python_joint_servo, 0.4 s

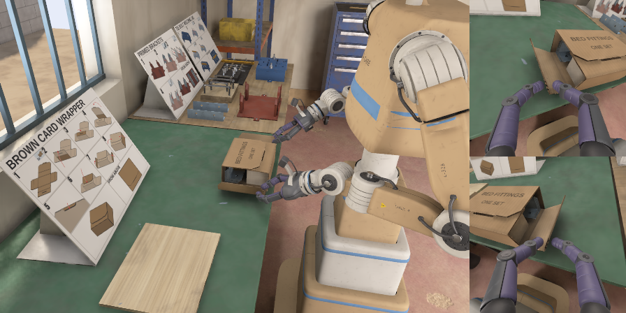R joints -12 38 -56 127 33 -36 114, 317 -150 47, 76 35 -54, 28 -94 -20, 13, tips 0 -15 146, 0 14 147. L joints -27 25 -26 127 2 -35 114, 323 154 48, 75 -38 -55, -32 -92 21, 13, tips 0 16 147, 0 -14 147. Torso joints 536. Base. Camera 259 987 664, 15 -84 -52, -98 -19 2
right.servo_j([-0.213, 0.666, -0.975, 2.212, 0.575, -0.630, 1.994])
right.gripper.move(0.013)
right.move_thumb(0.000, -0.015, 0.146)
right.move_index(0.000, 0.014, 0.147)
left.servo_j([-0.465, 0.434, -0.451, 2.214, 0.041, -0.610, 1.990])
left.gripper.move(0.013)
left.move_thumb(0.000, 0.016, 0.147)
left.move_index(0.000, -0.014, 0.147)
torso.move(0.536)
base.move(0.000, 0.000, 0.000)

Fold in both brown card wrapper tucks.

right.gripper.move(0.000)
right.move_thumb(0.000, -0.007, 0.146)
right.move_index(0.000, 0.005, 0.146)
left.gripper.move(0.000)
left.move_thumb(0.000, 0.006, 0.146)
left.move_index(0.000, -0.005, 0.147)
